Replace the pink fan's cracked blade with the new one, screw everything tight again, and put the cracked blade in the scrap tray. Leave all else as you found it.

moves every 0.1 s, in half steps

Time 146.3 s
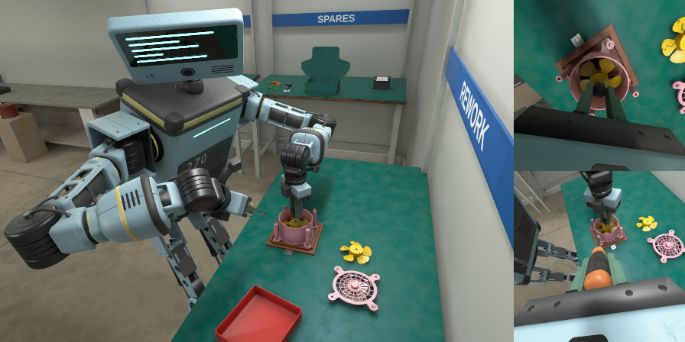C529 R483623429538567564586500449030e389599378 L521666472500600500541500409024e552620542

hold
hold
L498510501
L498520499
L499522498
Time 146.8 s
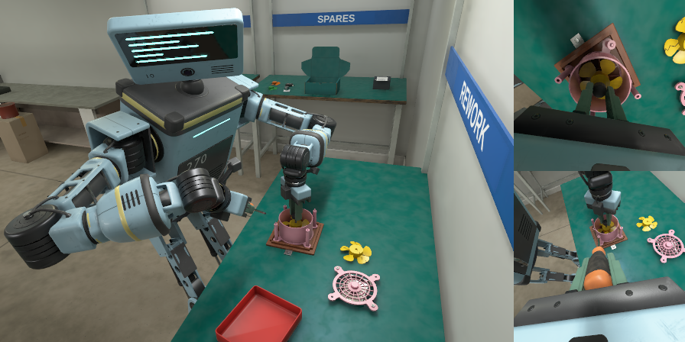C529 R483623429538567564586500449030e389599378 L521668472500600500541500409024e552621543

L501518498
L500516500
L501516502
hold
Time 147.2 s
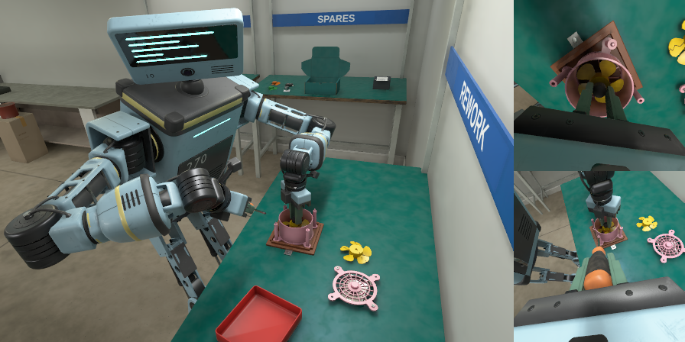C529 R483623429538567564586500449030e389599378 L521671472500600500541500409024e551622543

hold
L500508500
hold
L500508500500508500500
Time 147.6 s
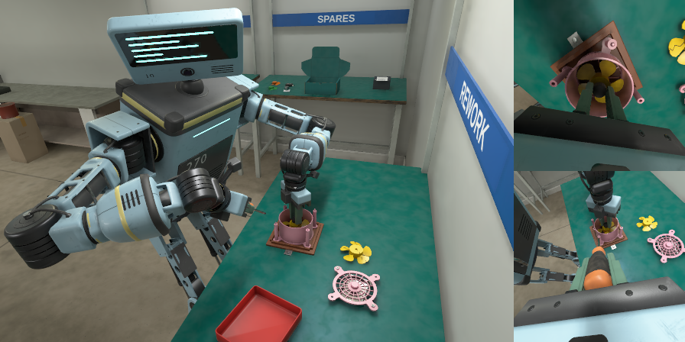C529 R483623429538567564586500449030e389599378 L521671472500600500540500409024e551622543

L501508502500548500500
L501508502500592500500
L501508502502614499500
L501508502502618499500
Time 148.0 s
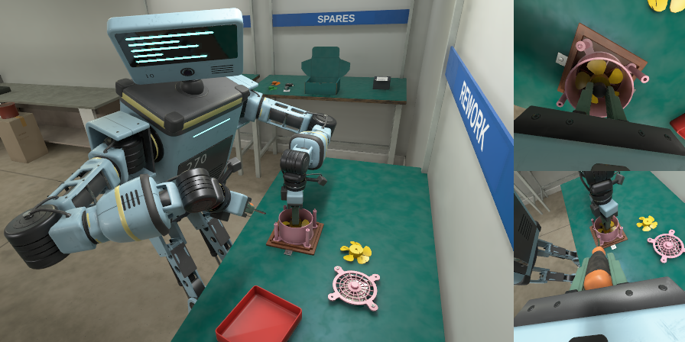C529 R483623429538567564586500449030e389599378 L521671472500600500476500403024e552620543

L501508502502618499500
L501508502500618500500e506478498
L501508502500618500500e506478498
L501508502502618499500e503482497
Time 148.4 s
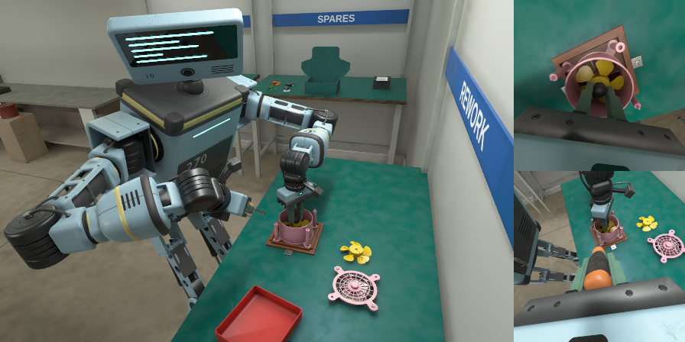C529 R483623429538567564586500449030e389599378 L521671472500600499411500455024e553615542

L501508502502618499500e503484497
L501508502502618499500e503484497
L501508502502620499500e501486498
L501508502502620499500e501486498
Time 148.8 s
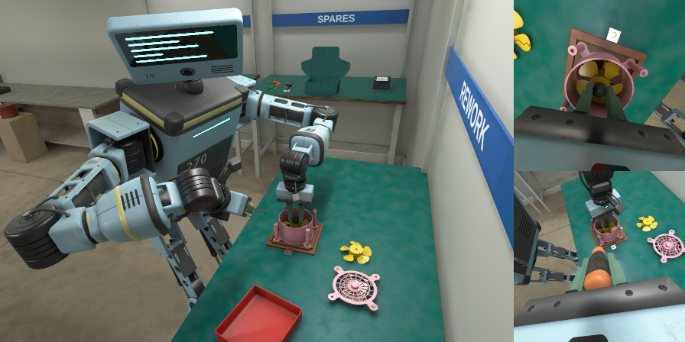C529 R483623429538567564586500449030e389599378 L521671472501600500408501539024e554611542

L502508501502618501500e501486498
L502508501502618501500e501488498
L501508502500620500500e501488498
L501508502500620500500e501488498
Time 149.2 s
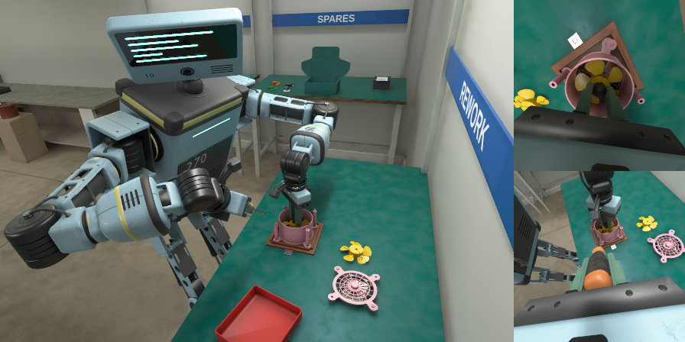C529 R483623429538567564586500449030e389598378 L521671472500600499470501595024e555608541

L501508502502618499500e501488496
L501508502502618499500e501490496
L501508502502618499500e501490496
L501508502502618499500e501490496
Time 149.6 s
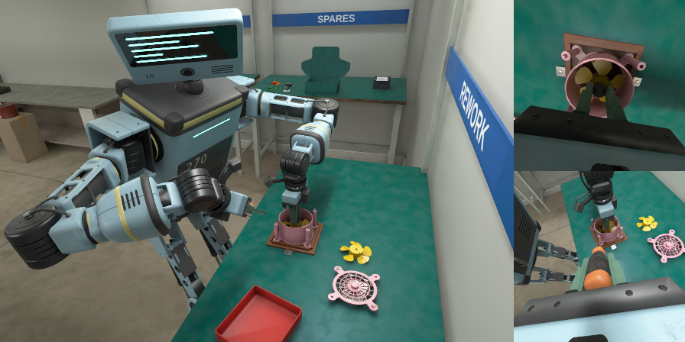C529 R483623429538567564586500449030e389599378 L521671472500600500553500585024e555605541

L501508502502618499500e499490496
L501508502502620499500e499490496
L501508502502620499500e501490496
L501508502502610501500e501494498
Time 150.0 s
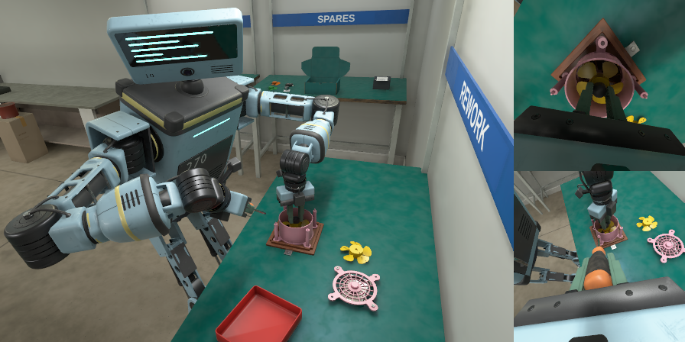C529 R483624429538567564586500449030e389599378 L521671472500600500599500515024e555602540

L501508502502570501500e499498498
L501508502500528500500
hold
hold
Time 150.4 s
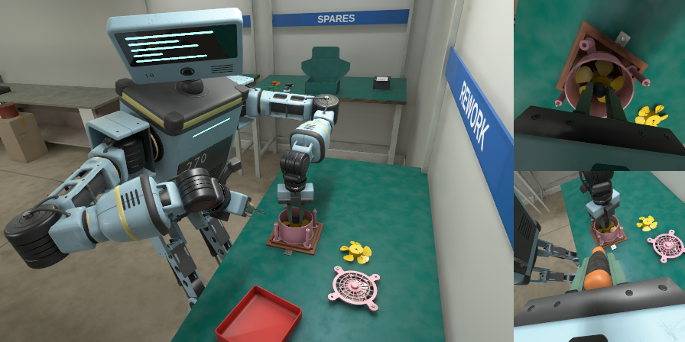C529 R483623429538567564586500449030e389598378 L521671472500600499600500493024e555601540

L501504502
L501502502502492499510
L501500502502452499500
L500500500500408500500
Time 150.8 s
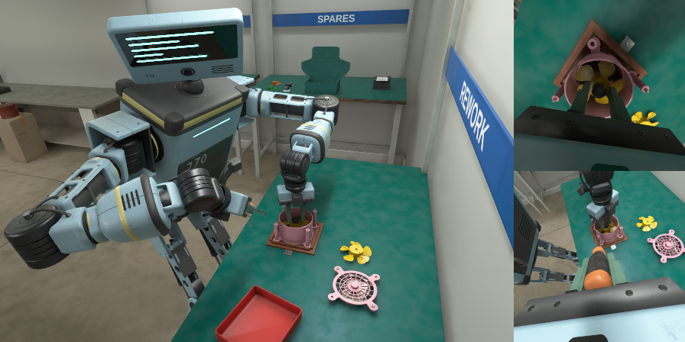C529 R483623429538567564586500449030e389598378 L521671472500600500599500517034e555602540

L500500500498386501500
L500500500500382500500
L500500500500384500500e500506500
L499500498500384500500
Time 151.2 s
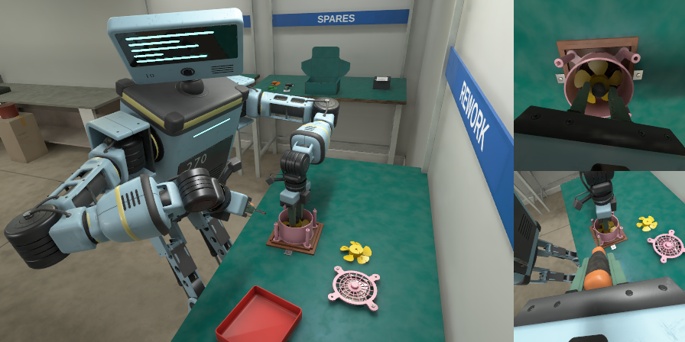C529 R483623429538567564586500449030e389599378 L521671472500600500551500586034e555604540

L500500500500382500500
L500500500500382500500
L500500500498382499500
L500500500498382499500
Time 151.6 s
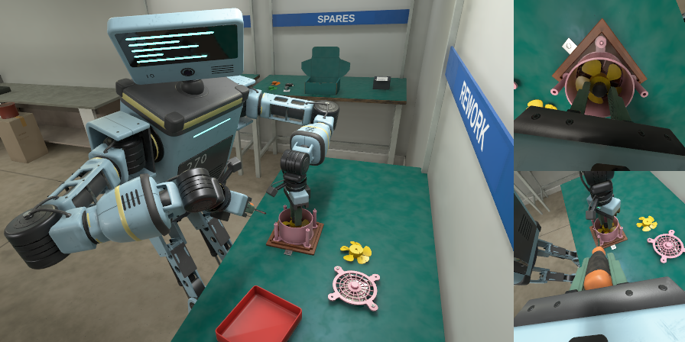C529 R483623429538567564586500449030e389599378 L521671472500600500467500595034e555607541

L498502501500384500500e499510502
L500500500500384500500
L500500500500382500500
L500502500500382500500
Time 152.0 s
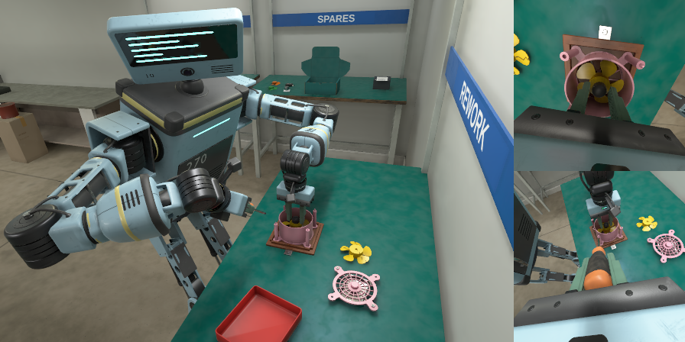C529 R483623429538567564586500449030e389598378 L521671472500600500407500536034e554610541

L500500500500384500500
L500500500500382500500
L500500500499382498500e499512502
L500500500499384498500
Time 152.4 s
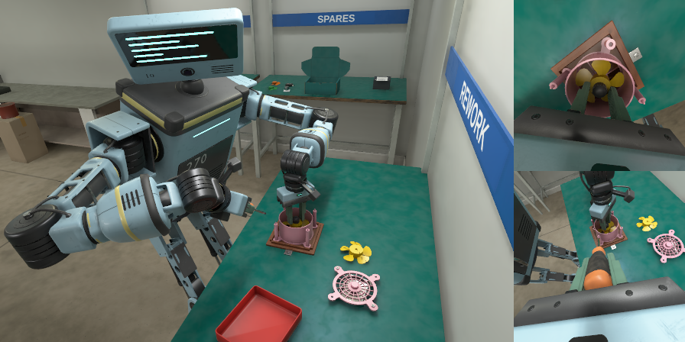C529 R483623429538567564586500449030e389599378 L521671472500600500412500453034e554614542

L500500500500384500500
L500500500498382501500
L500500500498382501500
L500500500500384500500e496516501
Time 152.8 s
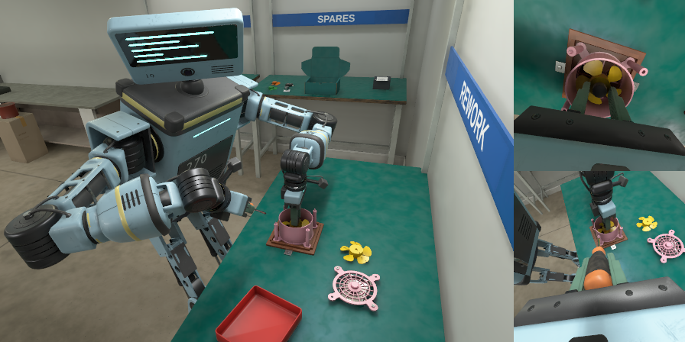C529 R483623429538567564586500449030e389599378 L521671472500600500479499402034e553618543

L500502500500382500500
L500500500500390500466
L498500501500432500500
L500500500500474500500
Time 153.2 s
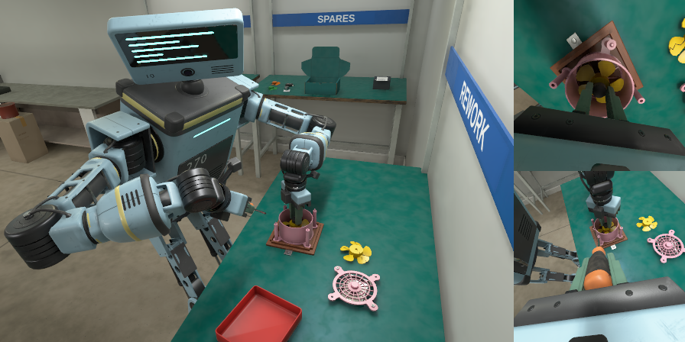C529 R483623429538567564586500449030e389599378 L521671472500600500541500409024e552621543

hold
L500502500500508500500
L500504500502550499500
L500508500502592499500
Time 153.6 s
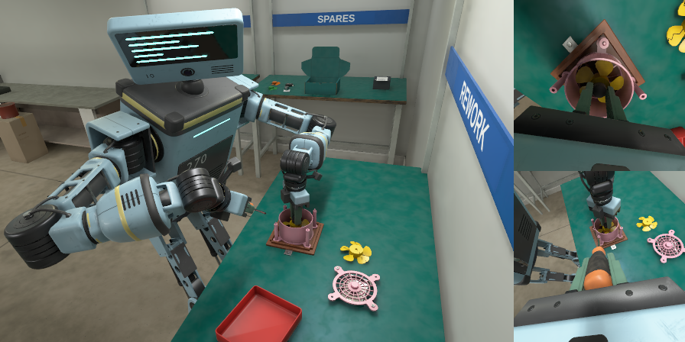C529 R483623429538567564586500449030e389599378 L521671472500600500519500402024e552621543

L500508500500614500500e506478498
L498508501500618500500e506476500
L498508501500618500500
L500508500502620499500
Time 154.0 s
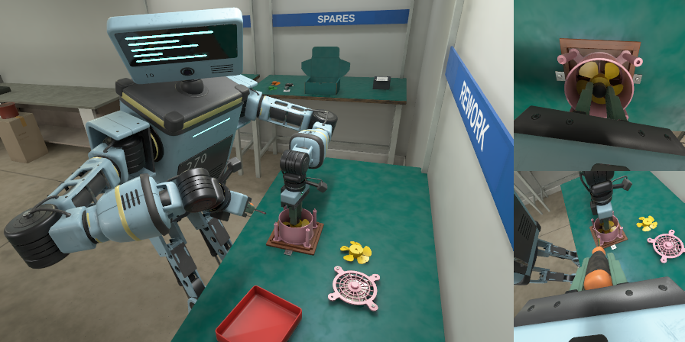C529 R483623429538567564586500449030e389598378 L521671472500600500438500421024e553616542

L501508502502620501500
L501508502501618502500
L501508502500618500500
L501508502500620500500
